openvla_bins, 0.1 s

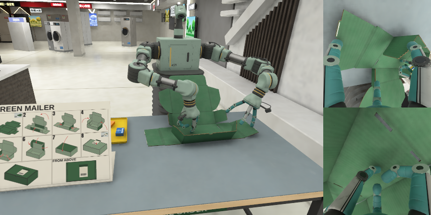R 160 123 1094, 12 91 40, -35 -34 87, 11, tips 0 2 146, 16 9 108, -17 10 108. L 419 62 1096, -49 83 25, -25 13 -96, 142, tips 0 82 147, 79 -44 143, -71 -41 147. Base. Camera 553, 2 -92 -39

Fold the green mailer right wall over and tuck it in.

128 128 128 128 128 128 43 128 128 128 128 128 128 128 128 128 123 127 126 130 134 114 248 128 128 128 127 128 128 128 128 128 128 128 128
